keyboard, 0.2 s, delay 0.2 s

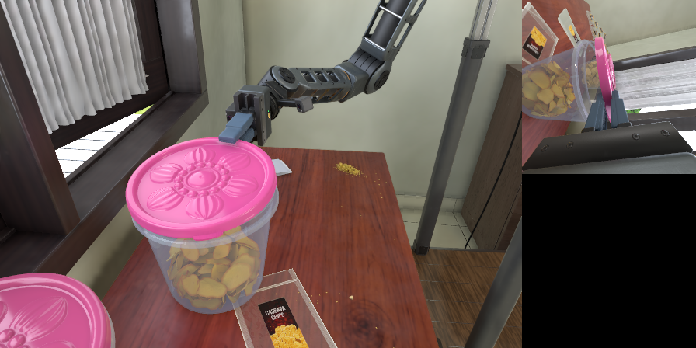R -55 248 514, -36 10 -93, -4 -99 -9, 13. Camera 1206, -1 51 86, 100 3 0

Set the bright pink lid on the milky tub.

> d1 w2 x3
